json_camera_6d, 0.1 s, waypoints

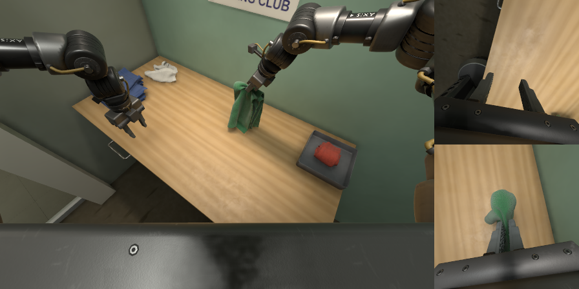R 137 -239 661, -26 16 95, 58 -77 28, 10. L -307 -59 611, 0 54 84, 50 -73 47, 50. Base. Head 0 57. Camera 1533, 0 -54 -84
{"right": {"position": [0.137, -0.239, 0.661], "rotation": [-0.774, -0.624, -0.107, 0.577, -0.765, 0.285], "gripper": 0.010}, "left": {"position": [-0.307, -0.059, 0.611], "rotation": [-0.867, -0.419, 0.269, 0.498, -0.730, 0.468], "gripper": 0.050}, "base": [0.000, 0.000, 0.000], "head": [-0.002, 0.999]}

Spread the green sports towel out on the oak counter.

{"right": {"position": [0.156, -0.243, 0.663], "rotation": [-0.864, -0.469, -0.180, 0.415, -0.868, 0.273], "gripper": 0.006}, "left": {"position": [-0.307, -0.059, 0.610], "rotation": [-0.869, -0.416, 0.268, 0.495, -0.732, 0.468], "gripper": 0.050}, "base": [0.000, 0.000, 0.001], "head": [-0.005, 0.999]}
